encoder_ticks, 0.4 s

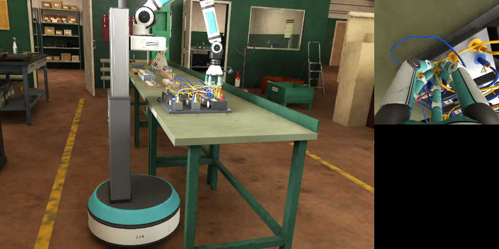R joints 16 44 120 0 16 161, 468 -113 957, 0 0 -100, -100 -6 0, 21, tips 0 -22 147, 17 -5 149, 10 13 147, -9 14 147, -16 -5 148. Torso joints 893. Base. Camera -198 -1938 1259, 26 93 -26, 97 -26 4
2225,2548,3414,2046,2230,3884,21,0,-22,147,17,-5,149,10,13,147,-9,14,147,-16,-5,148,893,0,0,2048

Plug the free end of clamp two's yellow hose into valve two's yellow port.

2225,2549,3416,2043,2227,3887,41,0,-37,147,15,-5,148,15,20,147,-14,19,147,-15,-5,147,893,0,0,2048
